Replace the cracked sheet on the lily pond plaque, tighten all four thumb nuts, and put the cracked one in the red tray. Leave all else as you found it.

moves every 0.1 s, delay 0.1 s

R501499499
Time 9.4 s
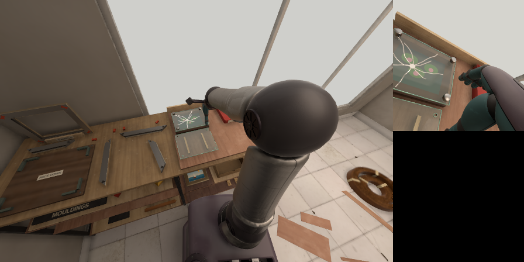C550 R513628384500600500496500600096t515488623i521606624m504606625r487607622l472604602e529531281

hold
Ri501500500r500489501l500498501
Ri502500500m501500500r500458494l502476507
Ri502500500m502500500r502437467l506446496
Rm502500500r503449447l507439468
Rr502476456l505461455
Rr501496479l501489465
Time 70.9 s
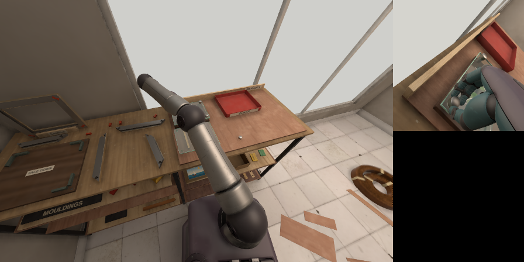C550 R461637416500600500586500551010t515535623i523563625m505557623r490540559l479540553e497580331

R502499499500446500500
R502500498500434500500r500501499l500501499
R502500497500428500500e567459492
R502500497500426500500
R501500497500426500500r499501499
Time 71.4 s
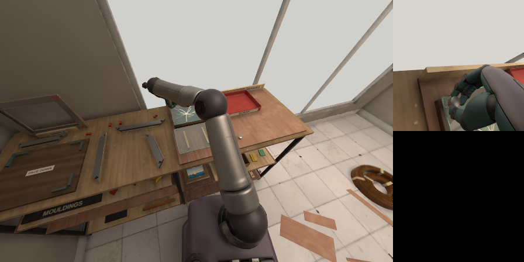C550 R462637416500600500537500593009t515535623i523563625m505557623r490541557l478541551e514562328

R501500497501428501500e573510517
R500499497501431501500
R500499497501433502500t502521491i498484495r500501500
R499499498501433502500e554562537
R499498498501432502500
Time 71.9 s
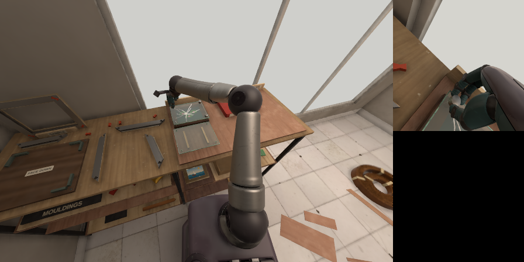C550 R462636416502600499448502585009t516537623i524564625m505558623r490542556l478542551e539565333

R500498499501430502500
R501499499500432502500
R501499498500443502500
R501499498500457502500t501514495i498489497m501495498
R501499497500474502500t500503499i499497499m500499499
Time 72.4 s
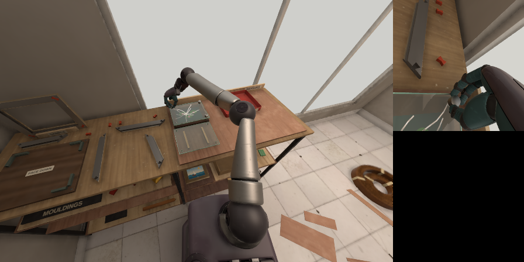C550 R462637416501600500401501516009t516537623i524564625m505558623r490543556l478542551e543589345

R502499498500488501500t500498500i500501500m500501500
R502497498500504500500t500497500i500504500m499503500
R502496498500519500500t500492500i500506500m500507501r500500501l500500501e523490496
R502495498500539500500t500488501i499508500m501511501r500499502e538473489
R501496498500555500500t500491501i499504500m502511501r500498506l501498505e538457481
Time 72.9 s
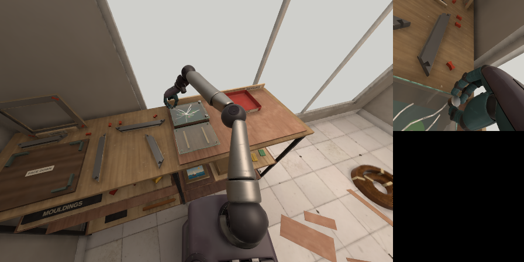C550 R462636416500600500400500500017t516533623i524568625m505562624r490543556l478542551e539593346

R501497498500564501500t500495501i499500500m501505501r500499504l500499503e523440473
R500499497500566501500i500498500l501498505
R501500497501566501500r500500502l501499504
R501500498501566501500t500499500l501499504e454438463
R501499499501568501500r500500502l500500502
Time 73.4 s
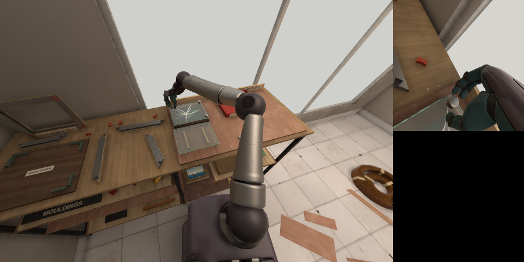C550 R461636415501600499429502570032t515524624i524571625m506571625r490541562l479539557e545572337

R501497500502571501500r500500502
R501496501502575501500r500500502e426488480
R501495501503577500500e426508490
R501495501502576500500r500499501e429527501
R500497500502573499500r500499501e431544508
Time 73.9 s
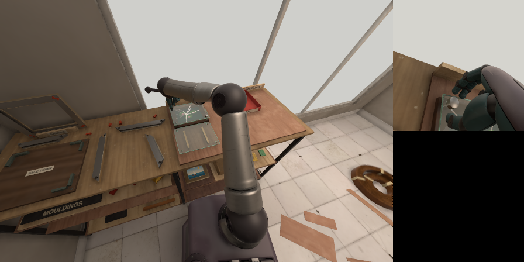C550 R462636416499600498513502599033t515523624i524571625m506571625r490541565l478539559e521560327

R499499498501567499500t500508500i500491500m500492500
R498502496500555499500t500504500i500498500m500498500
R499503495500540499500t501512497i499495498m500495498r500500498l500500498
R500503495500524499500t502521493i499493497m500494496r500500497l501500497
Rt503525491i499490497m500491496r500500497
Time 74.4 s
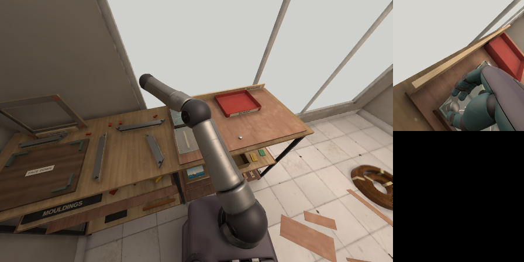C550 R462636416499600501582500558025t515527624i524566625m506567625r490540565l478539559e499577331

R502501498499505500500t502520493r500500497l501501497
Rt502519494i498489497m500493499r500500497
R503500499499501500500t502519493i498487496l500501498
Rt502521492i498487496m500493498r500500497l500500498
Rt503522491i498487496l500500498
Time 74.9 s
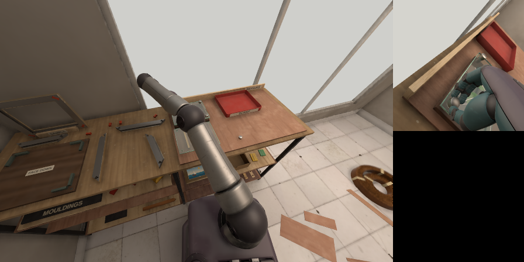C550 R461636416500600501587500549011t515535622i523562624m506559622r490540561l479540555e496582331

R502501498499498500500r500501497l500501498
R502501498499490500500t503523491l500501498
R502501499499479500500
R503501499500462500500i498487496r500501499l500501499
R503501499500447500500e551446489
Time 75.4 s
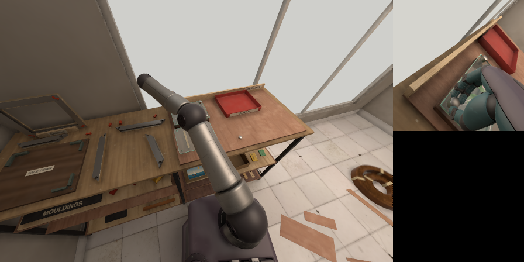C550 R461636416500600501584500555011t516535623i523562624m506559623r490541557l478541552e498578331

R503501498500435500500
R503501498499428500500r499501499
R502501497500425500500
R502502497500425500500e572490508
R501502497501428500500
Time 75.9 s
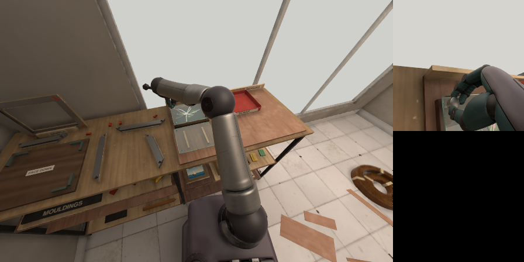C550 R462636417500600499520501598011t516534623i523562625m506558622r490542556l478542551e519560327

R501502497501431500500
R501501497501433500500t500521492i498485495r500501500e566546533
R501501498501433501500
R501501498500433501500
R501500498500430502500
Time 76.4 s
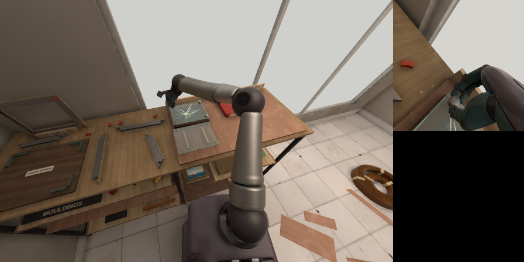C550 R461636416502600500436501577010t516537623i524563625m506560623r490543556l478542551e543569336

R501501498500431502500
R501501497499440502500
R501501497499454502500t501514495i498489496m500494498
R501501496499471502500t500504498i499497499m500498499
R501501496499486501500t500499500i500501500m500501500
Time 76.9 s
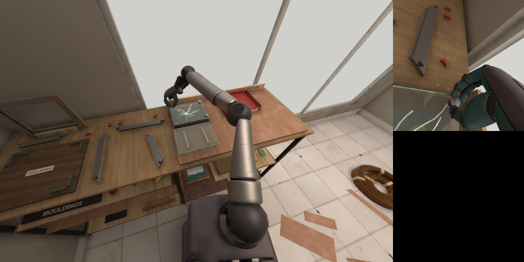C550 R462636416501600501400501507010t515536623i524563625m506560623r490543556l478542551e540591346

R501499496500501501500t500497500i500504500m500504500
R501498496500516500500t501494500i500506500m500506500e522492497
R501496497500536500500t501489501i500508500m501510501r500500503l500500503
R501496498500552501500t500490501i500504500m501511502r500499504l501498505
R501497498500562501500t500494501m500504502r500498507l500499503
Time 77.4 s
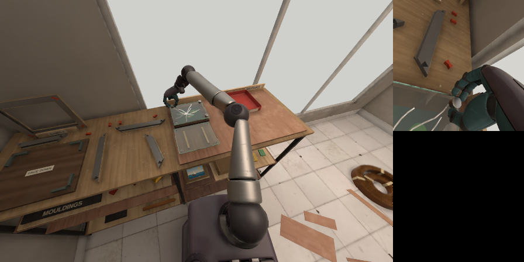C550 R462636416501600500400501509024t516529623i524569625m506567623r490543557l478542552e542591346

R501499497500566502500l501498505
R501500497500567502500r500500503e477432464
R501500498501567502500m500499500r500500502
R501499499501568501500r500500502l500500502
R501497500501571501500e431467471
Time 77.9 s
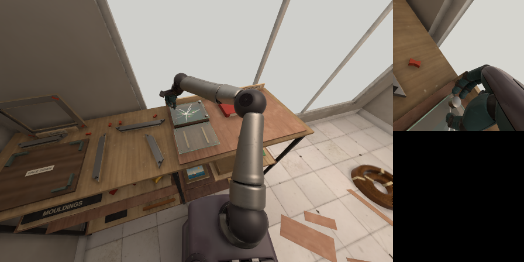C550 R461636415501600499440501580033t515523624i524571625m506571625r490541564l479539558e542567334

R501495500502574501500r500499501
R500494501502576500500r500499501
R500495500502576500500
R499497500502573499500e431543508
R498499498501568499500t500506500i500493500m500493500
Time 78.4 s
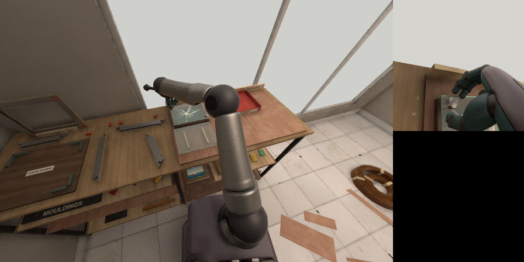C550 R462636416499600499531501595033t515523624i524571625m506571625r490540566l478539560e516561327

R498502497500556499500t500503500i500499500m500499500
R499504495500542499500t500512498i499495499m500494498r500500498l501500498
R500504494499526499500t500499500i500495500m500495500r500501500l501500500
R500502495i500496500m500496500r500500501
Ri500497501m500497501r500500501l500500501
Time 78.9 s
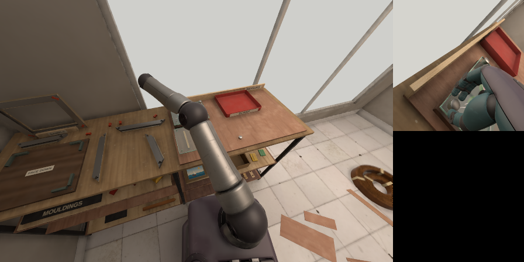C550 R461636416500600501585500553020t515530624i524565625m506565624r490540565l479539559e497579331

R501500498500502500500t500502500i500499500m500499500
Rt501514497i499495498m500495498r500500498l500500498
Rt500505500i500497500m500497500r500500499l500499500
Rt500500501i500501501r500500501
R501499499500498500500t500507498i499496499m500498499r500501500l501500500
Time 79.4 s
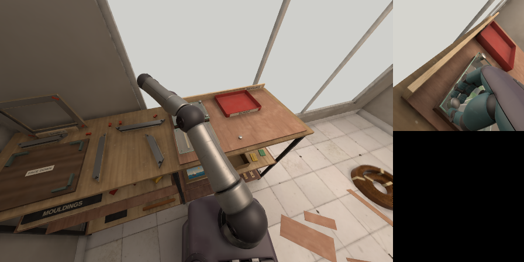C550 R461636416500600500588500548014t515531624i524562625m506560624r490540565l479539559e496582331

R501499499500491500500t502518493i498491496m500493496r500500497l501501498
R501499499500480500500t503526490i498487495m500490495r500500497
R502498500500464501500t503523491r500500497l500500497
R502498499500449501500t503521492r500500497e549446489
R502498499500437500500t502515495i499490497m499495498l500500498
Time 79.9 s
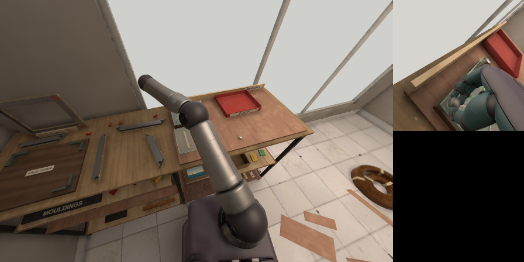C550 R461637416500600500578500562011t515533623i523561625m506557623r490540563l479539557e500575330

R502498497500429500500t502517494m499495498r500500497l501501498
R501498497501426500500t502520492i498489496m499494497l501501498e569471497
R501499496500426500500t503524490i497486495m500492496r500501497l500501498
R501499497501428501500l500500498
R501499497501430501500t502521491i497484494r500501498l500500498
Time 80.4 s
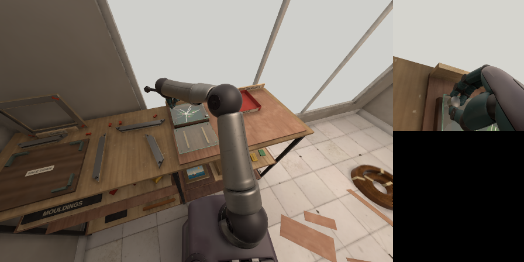C550 R462637416501600499502501600010t516535623i524562625m506557623r490541559l479540553e523559327

R501499498501432501500t501521492i497483494r499501498l500501498e568545534
R501498499501433501500
R502498500500433502500
R502498500500431502500r500502499
R503498501500432502500
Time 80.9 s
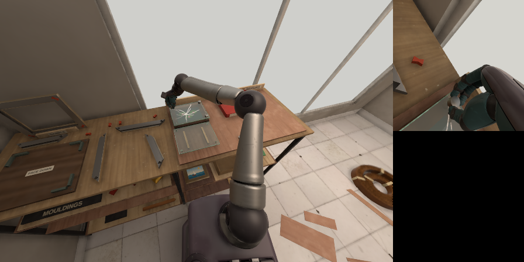C550 R461637415502600500423501564010t517534623i524562625m506556623r490542556l478541551e546574338

R503498500500442502500
R503499500500455502500t500515494i498488496m500495497
R503499499500472501500t500504499i499496499m500498499r500499500
R503498498500487501500t500498500i500501500m500501500
R503497498500503500500t500496500i500503500m500503500
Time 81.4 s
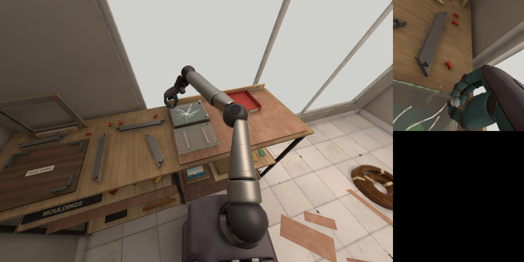C550 R461636416500600500400500498011t517534623i524563626m506557623r490543556l478541551e539593347

R503496498500518500500t500494500i500504500m500506500e522491497
R502495498500537499500t499491500i499508499m500512500r500498503l501498503
R501496498500553500500t499492501i499507499m500513501r500498506l500498505
R500497498500563500500i500503499m500508501r500499505l500499504
R500499497500566501500i500499500m500502501r500500503l500500502
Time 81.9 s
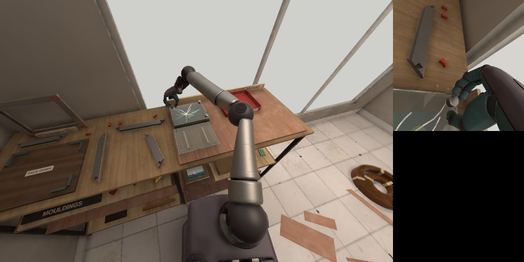C550 R462635416501600500403501524030t516525623i524572625m506570624r490541559l479540553e545587344

R500500497501566501500r500500502l500500503e476432464
R501500498501566501500m500498500r500500502l500500503
R501499499501568501500m500499500r500500502
R502498500502571501500r500500502l501500502e431467470
R502496501502574501500r500500502
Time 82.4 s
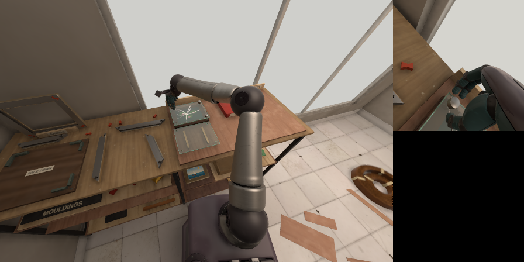C550 R461636415501600498455502589033t515523624i524571625m506571625r490541563l478540558e537563332

R501495501503576500500r500500502
R500495501502576500500
R499497500502573499500
R499499498501568499500t500506500i500494500m500493500
R499502496501556499500t500502500i500499500m500499500
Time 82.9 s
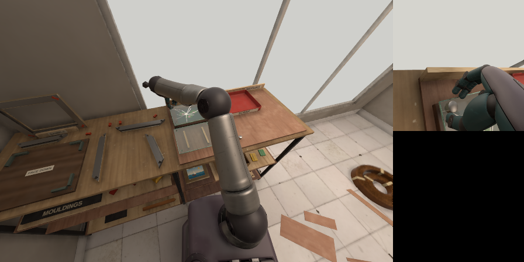C550 R462635417499600500548501588033t515523624i524571625m506571625r490541566l479539559e511564327

R499503495500542499500t501512497i499496499m500496498r500500498l500500499
R500503495500526499500t502520494i499493498m500494497r500500497l500500497
R500502496t502526491i499489497m500490496
Rr500500497l501500497
R502500498499502500500t501518494i499490497m499492498r500500497l501501498
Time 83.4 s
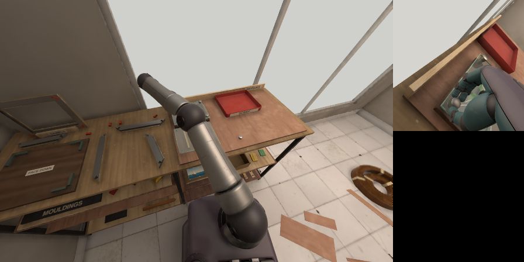C550 R461636416500600501587500550013t516535622i523563624m506562623r490540563l479539557e496580331

Ri498489497l501501498
Rt502519493i498488497m500492498r500500497l500500498
Rt502521492i498487497m500492498l500500498
R502501498499498500500r500501497l500500498
R502501498499491500500i498487496m500492497l500501498e511488501
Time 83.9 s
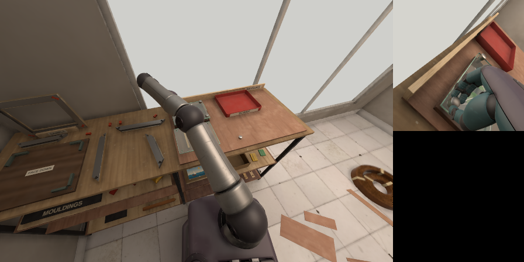C550 R461636416500600501588500548011t516535622i523563625m506560623r490540559l479540554e495581331

R502501499499481500500
R502501499499464500500t502522491r499501499l500501499
R502501499500448500500
R502501498500435500500
R502501497500428500500t502523491m500493497r500501499e566456491
